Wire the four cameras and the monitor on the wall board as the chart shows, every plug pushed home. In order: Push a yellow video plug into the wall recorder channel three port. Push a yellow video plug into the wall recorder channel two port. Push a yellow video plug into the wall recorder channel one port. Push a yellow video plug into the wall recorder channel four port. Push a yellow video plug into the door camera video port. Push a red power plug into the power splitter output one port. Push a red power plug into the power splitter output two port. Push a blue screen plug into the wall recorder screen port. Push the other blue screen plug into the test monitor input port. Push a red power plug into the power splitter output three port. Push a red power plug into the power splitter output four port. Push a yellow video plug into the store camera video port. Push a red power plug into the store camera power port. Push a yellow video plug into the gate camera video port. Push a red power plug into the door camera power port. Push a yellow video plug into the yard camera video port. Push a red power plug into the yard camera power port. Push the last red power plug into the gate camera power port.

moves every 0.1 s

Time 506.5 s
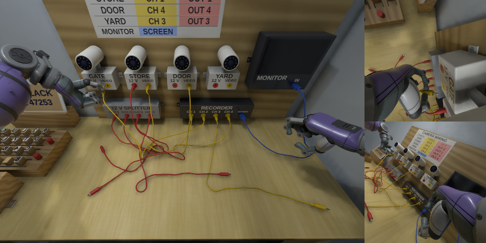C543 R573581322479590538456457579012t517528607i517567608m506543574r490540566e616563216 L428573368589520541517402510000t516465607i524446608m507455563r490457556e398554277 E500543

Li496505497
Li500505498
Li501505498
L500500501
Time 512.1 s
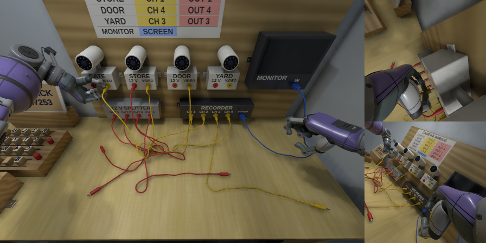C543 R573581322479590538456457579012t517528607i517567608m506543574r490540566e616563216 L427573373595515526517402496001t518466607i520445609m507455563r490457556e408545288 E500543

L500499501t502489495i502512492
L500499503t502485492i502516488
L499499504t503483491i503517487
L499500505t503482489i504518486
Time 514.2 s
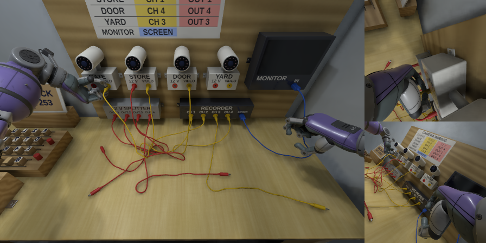C543 R573582322479590538456457579012t517528607i517567608m506543574r490540566e616563216 L427573377590514540518402495000t517465607i519444609m507455563r490457556e404552282 E500543

hold
L499499500501499500500
hold
hold
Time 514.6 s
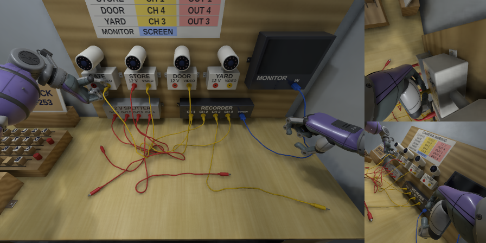C543 R573582322479590538456457579012t517528607i517567608m506543574r490540566e616563216 L427573377589514543518402495000t517464607i519444609m507455563r490457556e403553281 E500543

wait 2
L498498501
L498498503
L499498504
L499497506
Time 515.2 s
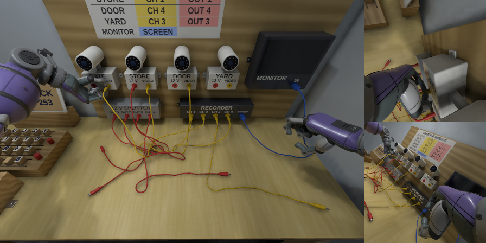C543 R573581322479590538456456579012t517528607i517567608m506543574r490540566e616563216 L427573377589514543518402495000t517464607i519444609m507455563r490457556e403553282 E500543

L499497506
L499497507
L499497507t505483491i505520484
Lt504482488i505519486
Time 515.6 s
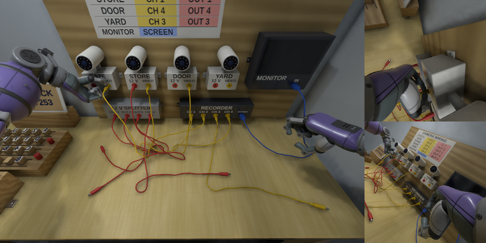C543 R573581322479590538456456579012t517528607i517567608m506543574r490540566e616563216 L427573378589514543518402496000t516464606i518444609m507455563r490457556e404552283 E500543

L500497506
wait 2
L500498504t503486492i503515490
L501499502t501495498i501506497
L501499502500500500500t500501500i500499500
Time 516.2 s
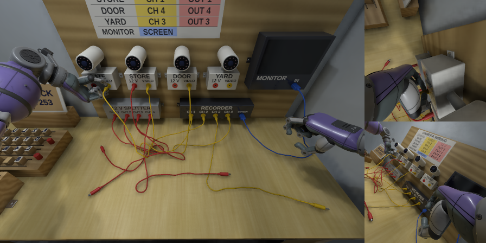C543 R573581322479590538456456579012t517528607i517567608m506543574r490540566e616563216 L427573378589514544518402495000t515464606i518443609m507455563r490457556e404552283 E500543

L500499502t500502500
L495499497t500503500i500498500
L489497490t500503500i500498499
L484493481t500506500i499493499m500501502r500501502
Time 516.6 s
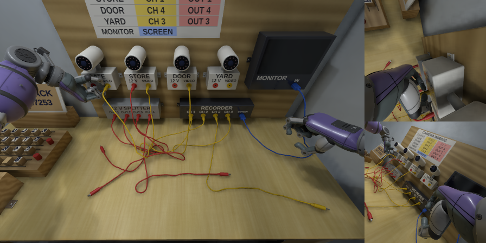C543 R573582322479590538456457579012t517528607i517567608m506543574r490540566e616563216 L425572377589514544518402496003t515466606i518441609m507455563r490457556e402552281 E500543

L483489474t501507500i499492499m500501505r500501505
L487486466500503500500t502505500m500500506r500503506
L496486462500507501500m500500506r500502507
L512498464501516503500m500500506
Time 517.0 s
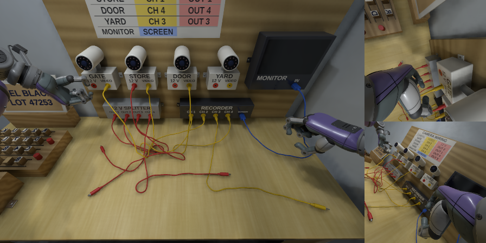C543 R573582322479590538456456579012t517528607i517567608m506543574r490540566e616563216 L419566363590515540519402495013t517473606i517433608m507456569r490460562e392555270 E500543

L529512470501524504500m500501505r500500503
L538521476501528505500i500501500r500500502
L541523478501529506500
L544524478503528506500m500500501
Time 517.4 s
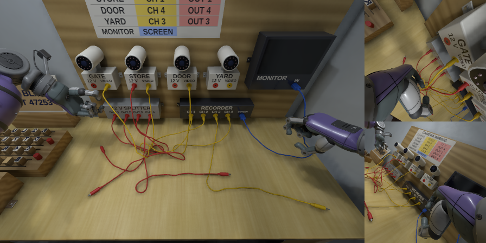C543 R573582322479590538456457579012t517528607i517567608m506543574r490540566e616563216 L435574350597522503522404485013t517473606i517433608m507457574r490460566e395558271 E500543

L546522479506526507500e511508507
L548522480509524508500
L551522481513522509500
L553521483516519510500
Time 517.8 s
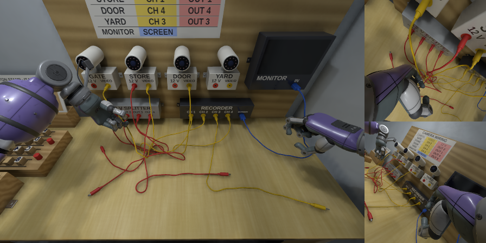C543 R573582322479590538456457579012t517528607i517567608m506543574r490540566e616563216 L456585340589536472525410463013t517473606i517434608m507457574r490460566e399563273 E500543

L553519484519517510500
L553517485521515508500
L554517485523513508500
L554517486524513508500
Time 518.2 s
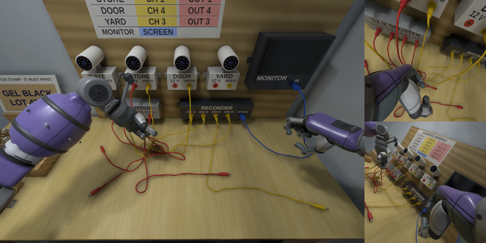C543 R573582322479590538456457579012t517528607i517567608m506543574r490540566e616563216 L479594333575558467524431432013t517473606i517434608m507457574r490460566e405570273 E500543

L554517485524513508500
L553517485523513508500
L554518485523513508500e526513507
L554518485523512508500e529513507
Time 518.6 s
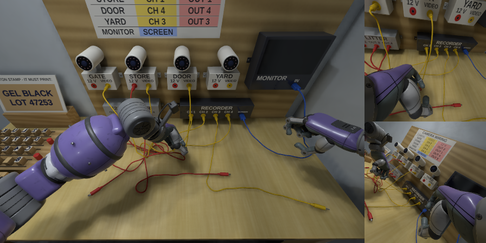C543 R573582322479590538456457579012t517528607i517567608m506543574r490540566e616563216 L502602327560577478514462408013t517473606i517434608m507457574r490460566e415576275 E500543

L552518485523512508500
L549518485522512508500
L544518487520511507500
L527519492512506504500
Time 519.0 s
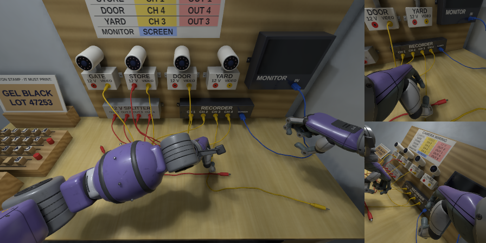C543 R573582322479590538456457579012t517528607i517567608m506543574r490540566e616563216 L523610321547588495499495400013t517473606i517434608m507457574r490460566e429583277 E500543

L511519497505503502500e507506496
L502512500e500502498
L499505500e499501499
Le499501499
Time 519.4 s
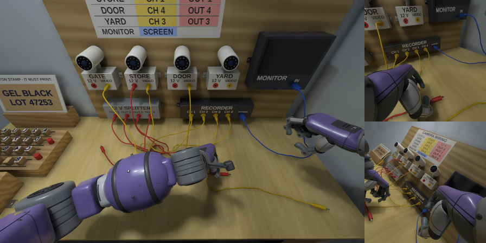C543 R573582322479590538456457579012t517528607i517567608m506543574r490540566e616563216 L527616321545589498496499400013t517473606i517434608m507457574r490460566e431584276 E500543

hold
L500500501
hold
L501502500
